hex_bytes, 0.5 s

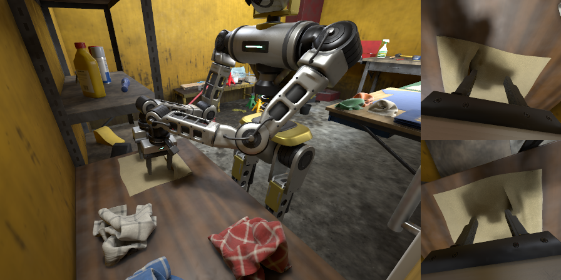R -256 424 701, -10 99 3, 86 7 50, 60. L -192 421 593, -15 98 9, -86 -8 -50, 60. Base. Camera 1269, -1 46 89, 100 2 0

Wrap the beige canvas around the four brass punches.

7E261E7E87CF8017FDA6E8A29D17D57F97347F2A7D800800800
